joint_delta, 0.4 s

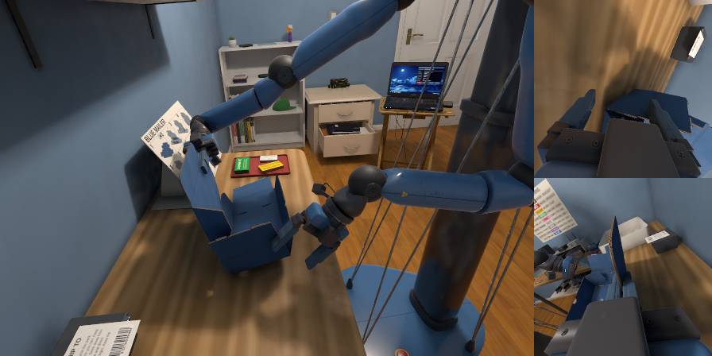R joints 8 52 16 76 -94 -101, 658 -83 205, -2 98 -20, 98 -3 -22, 7. L joints -11 -21 119 -8 -56 102, 455 167 90, 68 -2 -73, 73 -1 68, 94. Torso joints 694. Base. Camera 550 636 565, -9 -86 -50, -99 14 -7

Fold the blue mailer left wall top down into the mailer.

R502443615508487525493 L419526471432500745501 B500500500
